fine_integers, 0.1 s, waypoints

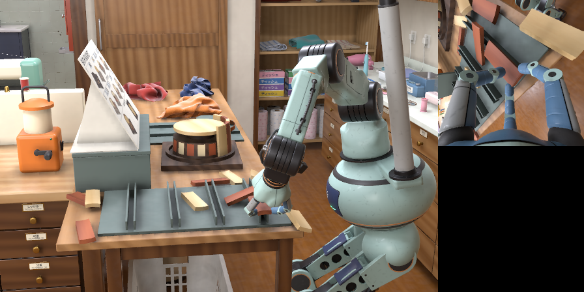R 301 404 55, 8 -66 -75, -7 75 -66, 32, tips 0 -19 143, 24 9 145, -25 10 146. Base. Camera 464 1737 633, -4 -95 -30, -100 4 0
30087,40425,5486,-1480,28894,-10933,3162,0,-1930,14346,2367,914,14523,-2462,1046,14562,0,0,0

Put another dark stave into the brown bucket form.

30369,38605,9741,-1607,30869,-4217,1682,0,-1908,14337,1258,688,14136,-1326,802,14187,10,-25,-1
